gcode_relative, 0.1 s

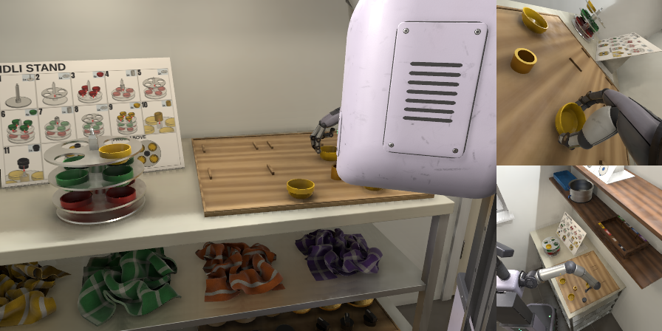R 190 -582 40, 0 0 -100, 94 34 0, 53, tips 13 7 105, 20 72 105, 5 73 105, -8 34 54. Base. Camera 91 471 384, 28 -89 -35, -95 -30 0

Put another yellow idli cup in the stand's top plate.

G91 G1 X0.2 Y0.4 Z10.8 A0.0 B0.0 C0.0 S37.8
M100 (thumb) -0.5 -2.6 0.5
M100 (index) 0.4 1.0 0.0
M100 (middle) 0.0 1.1 0.4
